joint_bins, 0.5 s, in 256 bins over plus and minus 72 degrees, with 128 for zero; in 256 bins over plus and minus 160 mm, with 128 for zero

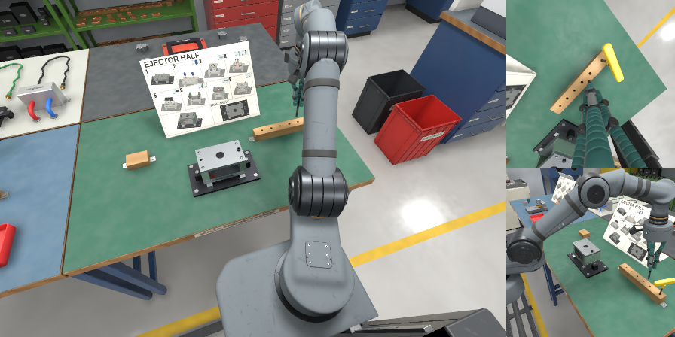R joints 23 -2 47 58 -29 87 -40, 647 -248 151, 1 -7 -100, -8 -99 7, 12. Torso joints 775. Base. Camera 9 146 748, 54 -18 -82, -31 -95 0

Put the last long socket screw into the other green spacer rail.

128 112 104 159 133 119 76 14 128 128 128 128
